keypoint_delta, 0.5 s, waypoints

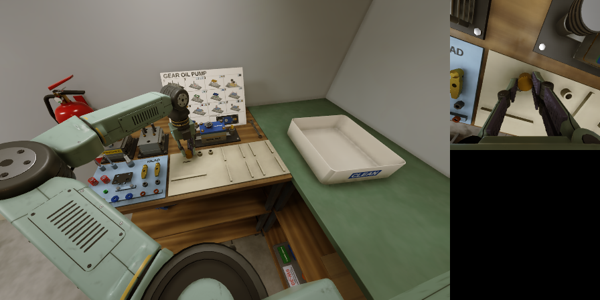R -164 466 468, 0 100 0, 84 0 54, 27. Camera 511, 0 70 71, 100 0 0

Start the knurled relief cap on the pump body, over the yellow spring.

R531451525515499497487499504
